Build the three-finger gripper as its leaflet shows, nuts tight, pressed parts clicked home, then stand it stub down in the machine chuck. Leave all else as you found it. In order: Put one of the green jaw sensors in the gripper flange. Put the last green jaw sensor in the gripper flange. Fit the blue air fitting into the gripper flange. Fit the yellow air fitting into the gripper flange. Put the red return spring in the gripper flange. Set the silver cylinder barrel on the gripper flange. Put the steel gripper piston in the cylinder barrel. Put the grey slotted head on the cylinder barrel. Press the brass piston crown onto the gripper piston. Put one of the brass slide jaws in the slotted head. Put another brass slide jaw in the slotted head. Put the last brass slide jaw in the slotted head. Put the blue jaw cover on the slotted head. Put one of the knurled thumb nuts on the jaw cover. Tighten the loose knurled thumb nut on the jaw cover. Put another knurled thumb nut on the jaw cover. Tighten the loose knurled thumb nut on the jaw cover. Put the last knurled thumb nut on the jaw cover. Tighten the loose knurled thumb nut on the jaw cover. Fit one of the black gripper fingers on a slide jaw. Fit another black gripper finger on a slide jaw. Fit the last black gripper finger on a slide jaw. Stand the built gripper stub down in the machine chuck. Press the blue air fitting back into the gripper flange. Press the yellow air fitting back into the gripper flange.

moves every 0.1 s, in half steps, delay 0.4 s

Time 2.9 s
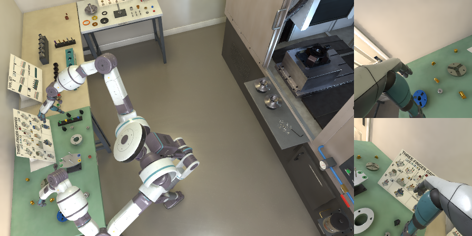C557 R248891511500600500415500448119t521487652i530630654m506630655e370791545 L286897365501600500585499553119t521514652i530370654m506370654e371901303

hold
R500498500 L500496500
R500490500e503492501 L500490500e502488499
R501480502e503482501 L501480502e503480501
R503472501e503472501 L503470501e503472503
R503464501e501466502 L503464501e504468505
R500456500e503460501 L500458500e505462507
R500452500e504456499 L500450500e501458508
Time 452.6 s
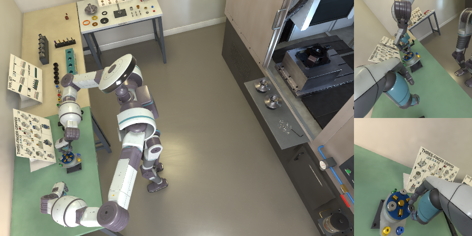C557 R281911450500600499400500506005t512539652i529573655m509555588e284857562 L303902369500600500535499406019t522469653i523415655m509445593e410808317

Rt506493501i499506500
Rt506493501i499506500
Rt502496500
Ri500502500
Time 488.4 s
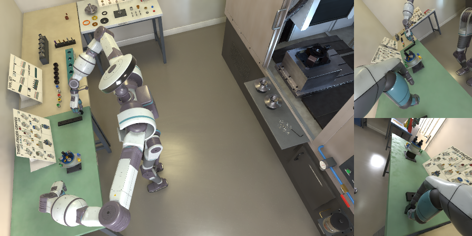C557 R272938555500600500475500403005t522539653i524576655m509554593e342821645 L303897369498600499535499406019t522469653i523415655m509445593e411808316

R500470500t501504499i501495499m500500496
R501446491t501505499i501494499m500500496
R503422475t501506498i501494499m500500496
R505414453t501507498i501493498m500500497
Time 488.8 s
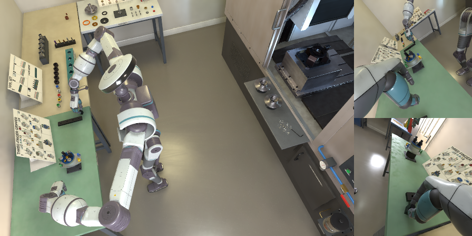C557 R272938555500600500475500403000t521543653i524573654m509554588e343821645 L303897369498600499535499406019t522469653i523415655m509445593e411808317

R503424432t501508498m500501497
R504444414
R504458403499502498500m500501498e446488474
R505466399e435484468
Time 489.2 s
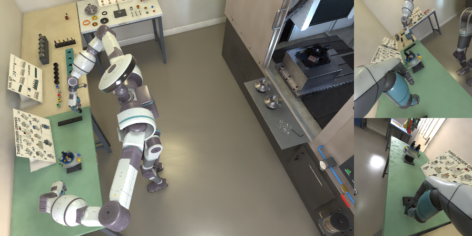C557 R272927553500600500475500403000t522544653i524572654m509554583e347819647 L303897369498600499535499406019t522469653i523415655m509445593e411808316

R504468397500502500500
R508474397
R506466396498502501500
R507468398
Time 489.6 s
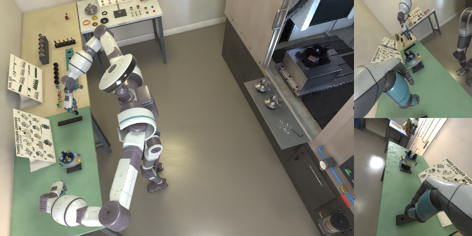C557 R274914536500600500475501403000t522544653i524572654m509555580e341818645 L303897369498600499535499406019t522469653i523415655m509445593e411807317

R507472398e425480442
R506472396e425480435
R506470396498502501500e429484431
R507470398e433488430
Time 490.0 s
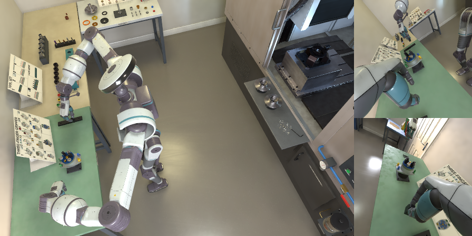C557 R274908515501600501473501404000t522544653i524572654m509555579e326815636 L303897369498600498535499406019t522469653i523415655m509445593e411808316

R507468398e433488425
R507470398500502500500e434488421
R507470398e437488418
R507468398e442486415
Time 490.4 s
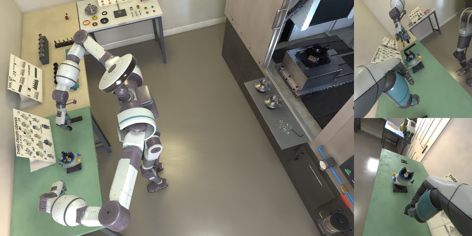C557 R276902493501600501472501404000t522544653i524572654m509555579e310811622 L303897369498600498535499406019t522469653i523415655m509445593e411807317

R507468398e448488413
R507470398498502501500e453488409
R507472398e456488406
R507488400e458498405
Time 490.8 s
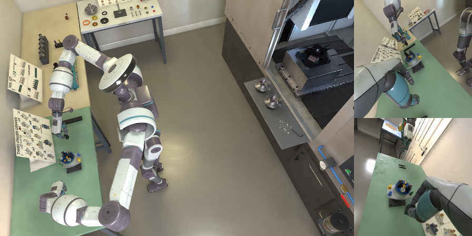C557 R277895472501600501471501404000t522544653i524572654m509555579e296808605 L303897369498600498535499406019t522469653i523415655m509445593e411807317

R506512403e462512405
R504538423e472528421
R501558454499502503500e484538448
R501560482
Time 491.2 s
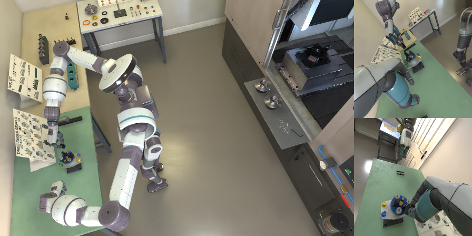C557 R278889450501600501470501405000t522544653i524572654m509555579e285805586 L303897369498600498535499406019t522469653i523415655m509445593e411807317

R501550497
R499528503
R500514504
hold
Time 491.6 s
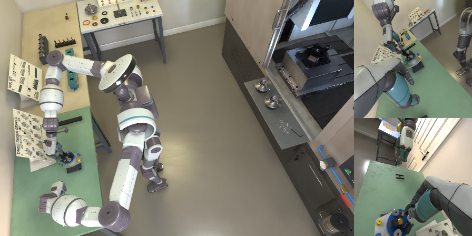C557 R279895434501600501470501405000t522544653i524572654m509555579e278809569 L303897368498600499535499406019t522469653i523415655m509445593e411807317

hold
hold
R500502500
R497502499503500501500
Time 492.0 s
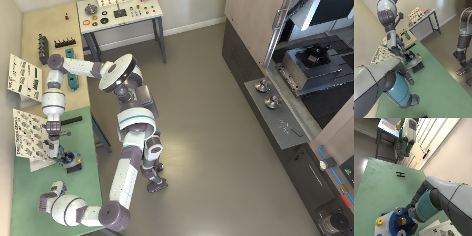C557 R279902433500600500469500405000t522544653i524572654m509555579e278814568 L303897369498600498535499406019t522469653i523415655m509445593e411807317

R497504499
R497506499
R500508500
R500506500
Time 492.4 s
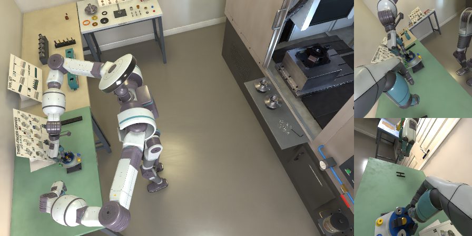C557 R279903433500600500469500405000t522544653i524572654m509555579e278815568 L303897369498600499535499406019t522469653i523415655m509445593e411807317

R500506500
R500506500
R500508500
R500508500
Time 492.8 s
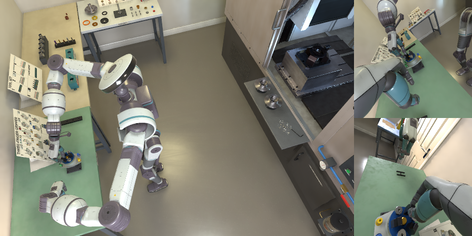C557 R278904433499600501469501405000t522544653i524572654m509555579e278815567 L303897369498600499535499406019t522469653i523415655m509445593e411807317

R500508500
R498506501
R500506500
R500508500
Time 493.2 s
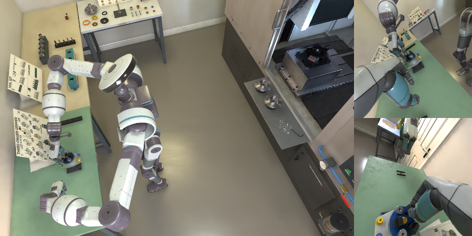C557 R278905433499600501469501405000t522544653i524572654m509555579e278816567 L303897369498600499535499406019t522469653i523415655m509445593e411807317

R500508500
hold
hold
R499500498 L497490499501500502500
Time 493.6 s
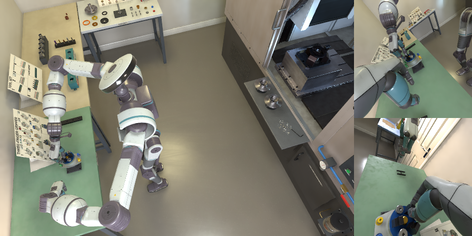C557 R278906433499600501469501405000t522544653i525572654m509555579e278817567 L303897369498600499535499406019t522469653i523415655m509445593e411807317

hold
hold
hold
R500500500 L499492498
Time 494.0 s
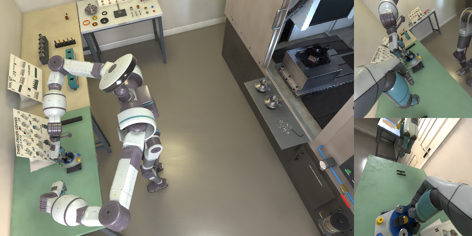C557 R278906433499600501469501405000t522544653i525572654m509555579e278817567 L303897369498600499535499406019t522469653i523415655m509445593e411807317

hold
hold
L500502500
L498494501499500503500
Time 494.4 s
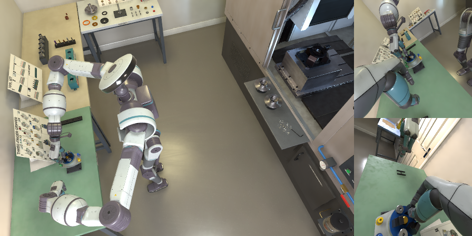C557 R278906433499600501469501405000t522544653i525572654m509555579e278817567 L303896369497600499535500406019t522469653i523415655m509445593e412807316

hold
R500500500
hold
Rt501506498i501495499
Rt500502499i500498499
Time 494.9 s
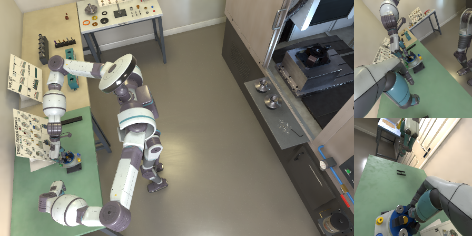C557 R278906433499600501469501405000t522544653i525572654m509555579e278817567 L302895369497600499535500406019t522469653i523415655m509445593e412807316

Rt500499500i500501500
hold
Rt500499500i500501500
Ri500501500
Rt500498500i499503500
hold
R500498500t501498500i500501500
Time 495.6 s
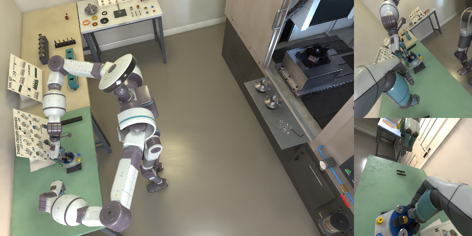C557 R278906433499600501469501405002t521542653i524573654m509555579e278817567 L302894369496600498535500406019t522469653i523415655m509445593e413807316

R500484500t500499500m500500501
R500470500t500498500i500501500m500500502
R500460500i500502501m500499509
R502460499i499502501m500499506
R502472499
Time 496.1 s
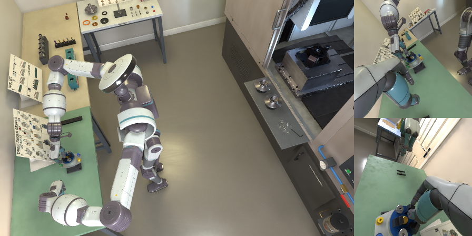C557 R278906433499600501469501405005t521540653i524576654m509555579e278817567 L302894369496600498535500406019t522469653i523415655m509445593e413807316

R500488500i499501500m499499505
Ri500501500 L500500500
hold
Rm500501502
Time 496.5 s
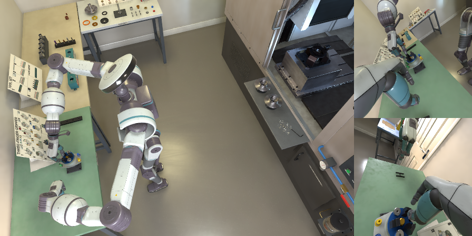C557 R278899433499600501469501405007t521538653i524577655m509554586e278813568 L302894369496600498535500406019t522469653i523415655m509445593e413807316

Rt500492502i499511501m500501505
Rt498468503i499538498m499514527
Rt498444495i499558489m497552547
Rt500432480i506565477m498584540
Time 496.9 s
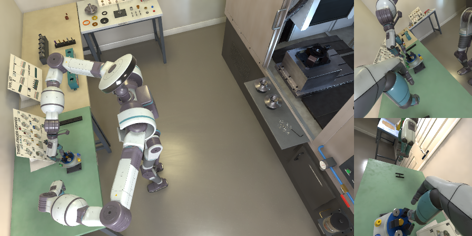C557 R278897433499600501469501405007t521538653i523579655m508553591e278812568 L302894369496600498535500406019t522469653i523415655m509445593e413807316

Rt499449477i504541481m499585515
Rt500471480i506519488
Rt501489490i503509493m500524494
Rt502496495m500513494
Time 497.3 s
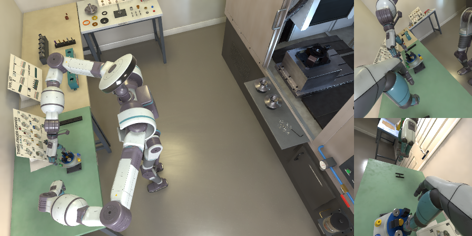C557 R278897433499600501469501405086t520497654i523625650m507582632e278812568 L302894369496600498535500406019t522469653i523415655m509445593e413807316

hold
R500500500501498502500
R502490499502494506500
R504478499504488511500e498470490
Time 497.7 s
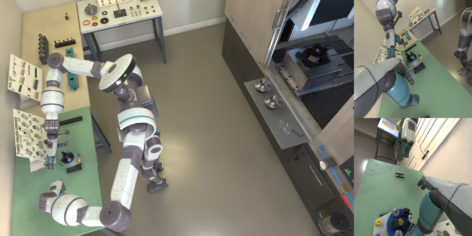C557 R278897433499600501469501405119t520457631i529657632m506654636e278812568 L302894369496600498535500406019t522469653i523415655m509445593e413807316

R504462499507482517500e499456487
R506456500509476522500e502450488
R516474509508474525500e502464495
R526500517507474527500
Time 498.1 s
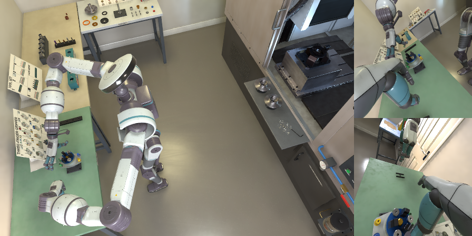C557 R278896433497600502472501404119t521456630i529660631m506660632e278811568 L302894369496600498535500406019t522469653i523415655m509445593e413807316

R529528523507474527500
R525538520505472528500
R525548520504472526500
R525550520502474527500
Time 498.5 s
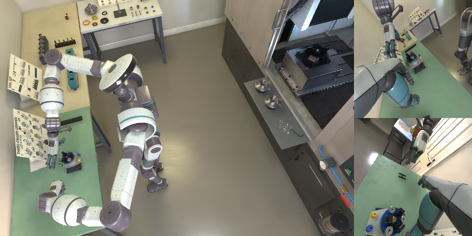C557 R279889434482598505486503401119t521456630i529660631m506660632e278802566 L302894368496600498535500406019t522469653i523415655m509445593e413807316

R526548522500474528500
R526548522500474528500e505540517
R526550522498474527500e506544521
R524550523496472527500
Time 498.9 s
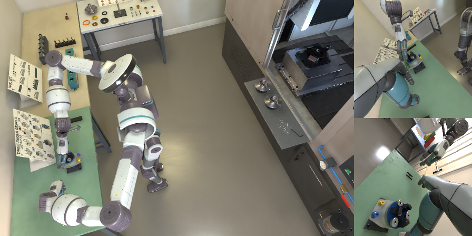C557 R285897439459591502508506400119t521456630i529660631m506660632e278806568 L302894369496600498535500406019t522469653i523415655m509445593e413807316

R525554524496472527500
R522550523493474526500
R518552519496478521500
R515552516495484515500
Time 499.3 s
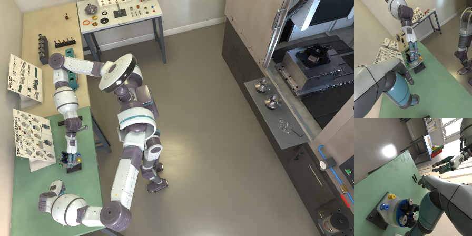C557 R290907442442581492526508404119t521456630i529660631m506660632e279815571 L302894369496600498535500406019t522469653i523415655m509445593e413807316

R507544508497492508500e509540512
R504538505
R502522499
R500508500
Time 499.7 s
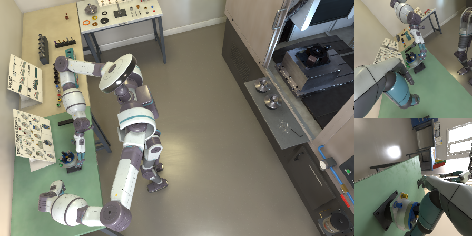C557 R294917446432570478541511409119t521456630i530660631m506660632e282828578 L302894369496600498535500406019t522469653i523415655m509445593e413807316

hold
hold
hold
hold
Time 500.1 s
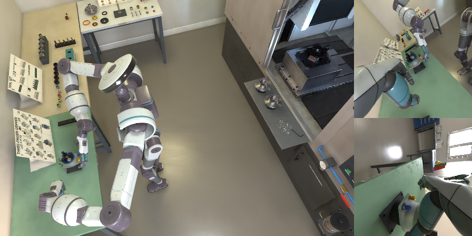C557 R294924447431568476542511410119t521456630i530660631m506660632e284835580 L302894369496600498535500406019t522469653i523415655m509445593e413807316

R491506495
R484514491
R474524489
R467532487
R462534485500498500500
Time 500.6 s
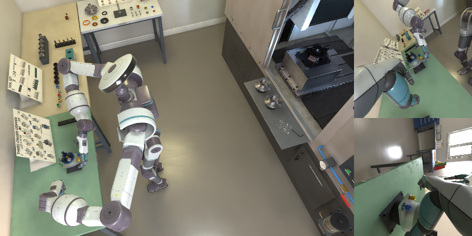C557 R294924447431568476542511410119t521456630i530660631m506660632e284834580 L302894369496600498535500406019t522469653i523415655m509445593e413807316

R464534484
R469528487e498508486
R474526489e499508487
R480518493e499506492
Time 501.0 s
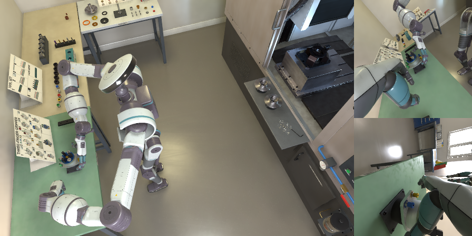C557 R290927445431568476542511410119t521456630i530660631m506660632e283837578 L302894369496600498535500406019t522469653i523415655m509445593e413807316

R488514496e499508496
R495506498e499504498
hold
hold
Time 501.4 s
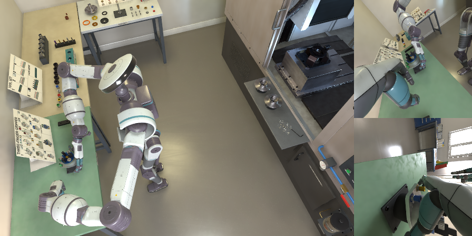C557 R282934442431568475543511410119t521456630i530660631m506660632e283839575 L302894369496600498535500406019t522469653i523415655m509445593e413807316

hold
R501502502499500498500
R503502503i501500500
hold
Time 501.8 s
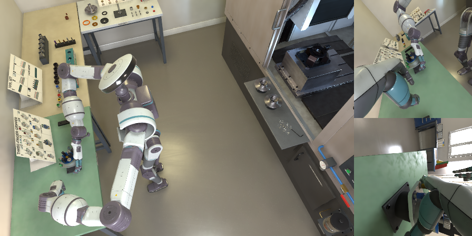C557 R281936441431568475543511410119t521456630i530660631m506660632e283839574 L302894369496600498535500406019t522469653i523415655m509445593e413807316

hold
hold
Rt504502506i504495506m500496507
Rt506512513
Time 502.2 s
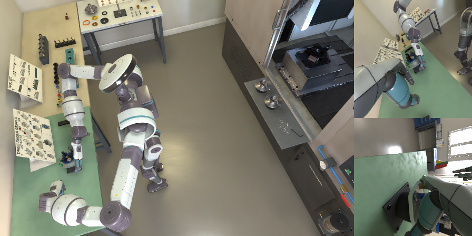C557 R281936441432569475543510410119t521456630i530660631m506660632e283840575 L302894369496600498535500406019t522469653i523415655m509445593e413807316

Rt507520516i503495506m499493507
Rt503514510i501498503m498489506
Rt498523511i500500501m496495506
Rt495532511i500502500m498485505
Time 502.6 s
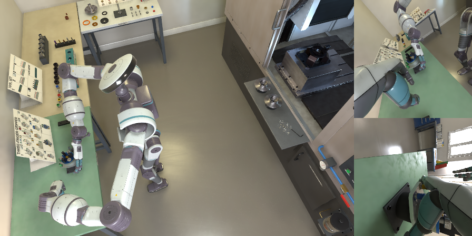C557 R281936441432568475543510410119t523457633i533658634m506659635e283840575 L302894369496600498535500406019t522469653i523415655m509445593e413807316

Rt495533509i500503499m499485504
Rt498525505i500503499m501485504
Rt497522502i500503498m501487503
Rt500518502i500503499m501488503
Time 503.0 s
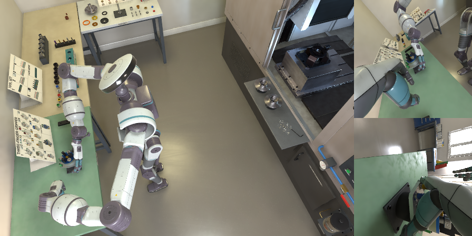C557 R281936441432568475543510410119t526480650i534655638m503650643e283840575 L302894369496600498535500406019t522469653i523415655m509445593e413807316

R501500493500500500500t504513501i500503498m500488502
Rt507509501i500503499m500489503
Rt508508500i501504497m500489502
Rt505507501m500489502
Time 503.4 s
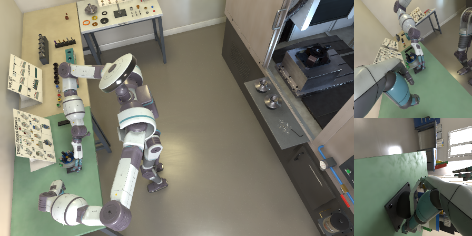C557 R281936443432568475543510410119t523505656i534659636m504630648e283840576 L302894369496600498535500406019t522469653i523415655m509445593e413807316

Rt501507500i501505496m500489501
Rt493510500i500503498m500488501
Rt488512499m501488500
Rt484513499
